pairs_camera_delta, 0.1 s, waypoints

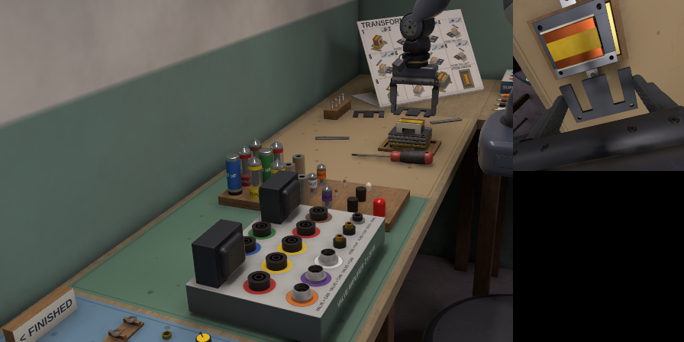R 424 -167 1545, 6 92 38, -89 -12 44, 95. Base. Camera 1329, -7 -93 -37

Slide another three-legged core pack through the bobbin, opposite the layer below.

position x=+4 y=+26 z=-8 rotation rx=-0.3 ry=+0.1 rz=-0.2 grip=-9 | base forward=+0 left=+0 turn_left=+0.0
